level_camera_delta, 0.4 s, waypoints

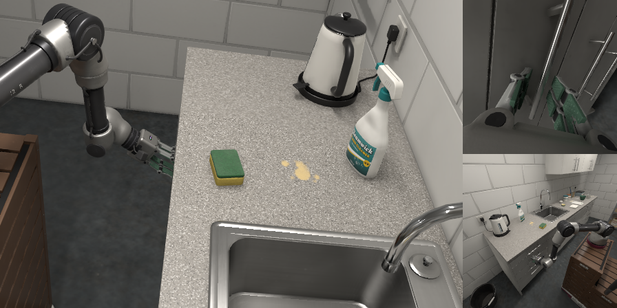R -11 1148 1343, 85 52 0, -52 85 1, 40. Camera 1186, 9 62 78, 99 -14 0

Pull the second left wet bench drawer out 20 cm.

R500500500500500501462
